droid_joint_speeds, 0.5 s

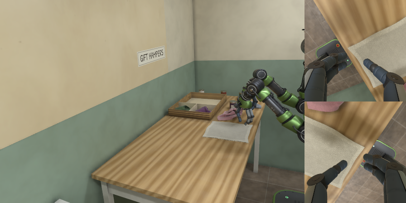R joints -12 -2 136 14 -95 165, 431 -119 921, 0 1 -100, -83 -55 -1, 35, tips 0 -26 146, 12 26 146, -12 26 147. L joints -10 -4 138 15 -96 163, 422 130 920, 1 0 -100, 83 -56 1, 35, tips 0 27 146, 12 -26 147, -12 -25 147. Torso joints 568. Base. Camera 225 1556 1500, 47 -83 -29, -88 -47 -8

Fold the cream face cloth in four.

[0.03, -0.34, -0.17, 0.01, 0.53, -0.12, 0.72, 0.000, 0.000, 0.000, 0.000, 0.000, 0.000, 0.000, 0.000, 0.000, -0.01, -0.32, -0.19, -0.02, 0.54, -0.08, 0.72, 0.000, 0.000, 0.000, 0.000, 0.000, 0.000, 0.000, 0.000, 0.000, 0.000, 0.000, 0.000, 0.000]
